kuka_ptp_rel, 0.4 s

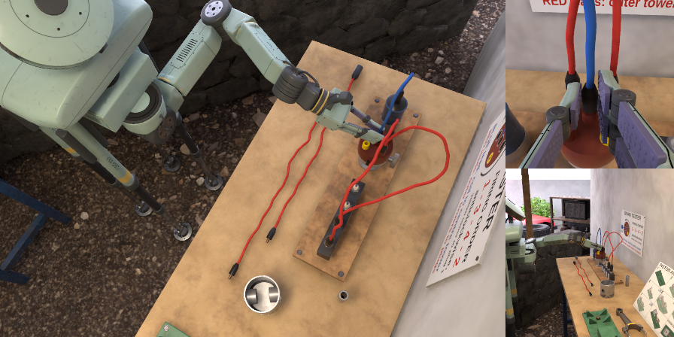R joints -90 97 72 120 122 51 -51, 799 213 184, 92 8 -39, 9 -100 -1, 16. Torso joints 586. Camera 860 -307 1145, -28 28 -92, 87 48 -11

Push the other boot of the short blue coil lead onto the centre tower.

PTP_REL {A1 0.07, A2 -1.10, A3 1.07, A4 0.39, A5 1.67, A6 -0.19, A7 -0.40}
GRIP(7.6)
